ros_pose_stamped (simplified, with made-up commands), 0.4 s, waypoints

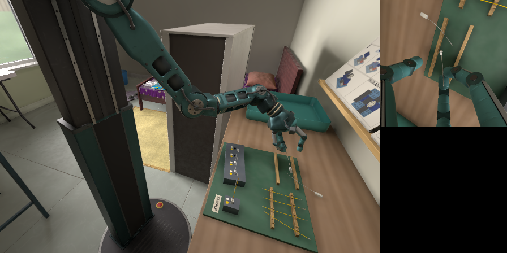R 488 387 121, 38 3 -92, -92 -5 -38, 27, tips 0 -48 152, 7 4 153, -7 4 152. Base. Camera 485 -271 572, -47 68 -55, 82 58 2
pose: {position: {x: 0.4879, y: 0.3866, z: 0.1214}, orientation: {x: -0.714, y: 0.673, z: -0.132, w: 0.143}}
gripper: {position: 0.0269}
thumb: {thumb_x: 0.0000, thumb_y: -0.0481, thumb_z: 0.1525}
index: {index_x: 0.0074, index_y: 0.0043, index_z: 0.1529}
middle: {middle_x: -0.0074, middle_y: 0.0043, middle_z: 0.1523}
base: {forward: 0.0000, left: 0.0000, turn_left: 0.000}

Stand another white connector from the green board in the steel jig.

pose: {position: {x: 0.4876, y: 0.3868, z: 0.1214}, orientation: {x: -0.714, y: 0.673, z: -0.132, w: 0.144}}
gripper: {position: 0.0156}
thumb: {thumb_x: 0.0000, thumb_y: -0.0326, thumb_z: 0.1545}
index: {index_x: 0.0069, index_y: 0.0044, index_z: 0.1528}
middle: {middle_x: -0.0074, middle_y: 0.0037, middle_z: 0.1530}
base: {forward: 0.0002, left: 0.0000, turn_left: 0.000}
